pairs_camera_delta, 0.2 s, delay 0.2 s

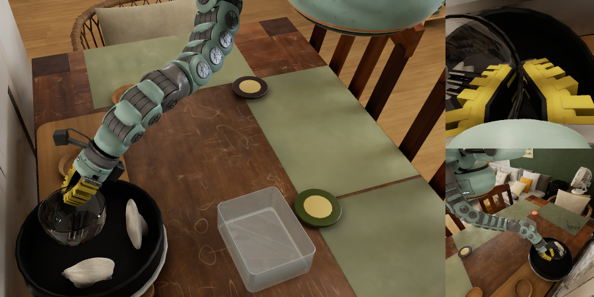R -305 93 904, -62 75 24, -39 -56 73, 1. Camera 871, 1 -70 -71

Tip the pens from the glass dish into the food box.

position x=+0 y=-10 z=-10 rotation rx=+0.0 ry=+0.0 rz=+0.1 grip=-1
